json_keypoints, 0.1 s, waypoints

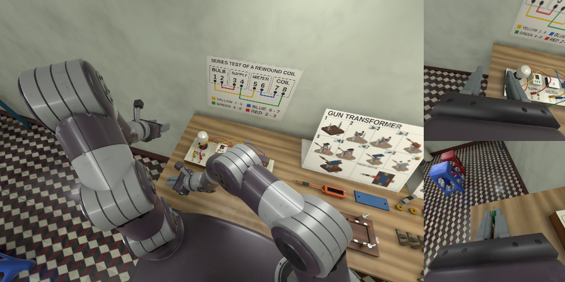R 270 297 64, 3 81 -59, 100 -4 0, 11. L 418 376 245, 78 -1 -62, -1 -100 0, 50. Base. Camera 12 25 787, 58 18 -80, 31 -95 0
{"right": {"points": [265.8, 200.0, 134.2, 254.4, 297.5, 63.6, 285.0, 296.3, 63.6]}, "left": {"points": [324.2, 376.6, 319.9, 418.0, 340.6, 245.6, 418.7, 410.5, 245.4]}, "base": [0.0, 0.0, 0.000]}

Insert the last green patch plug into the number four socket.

{"right": {"points": [270.6, 193.9, 164.0, 271.9, 290.3, 91.8, 292.2, 289.8, 94.5]}, "left": {"points": [324.2, 376.5, 320.1, 417.6, 340.3, 245.4, 418.9, 410.2, 245.9]}, "base": [-0.1, 0.0, 0.001]}
